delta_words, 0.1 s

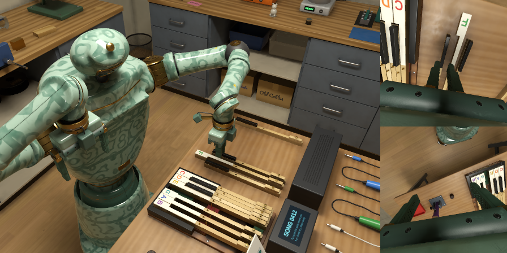R -265 601 552, 0 100 0, 64 0 77, 110. L 101 804 780, 0 100 -2, 50 1 87, 16. Base. Camera 1707, 0 66 75, 100 1 0

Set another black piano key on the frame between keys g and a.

R tipaway 0 L right 27 down 8 away 42 tipaway 0 B500500500
